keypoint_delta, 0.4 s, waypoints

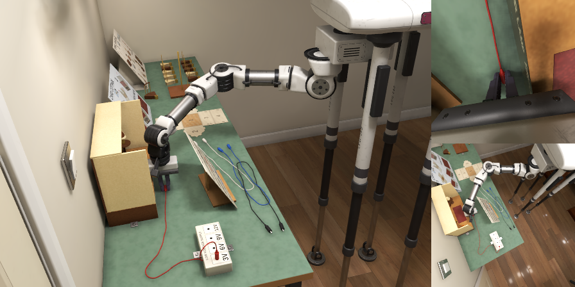R -238 848 1117, -1 100 6, -99 0 -14, 11. Base. Camera 1680, -3 52 86, 100 7 0

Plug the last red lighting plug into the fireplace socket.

R504467498488500507514501496 B500500500
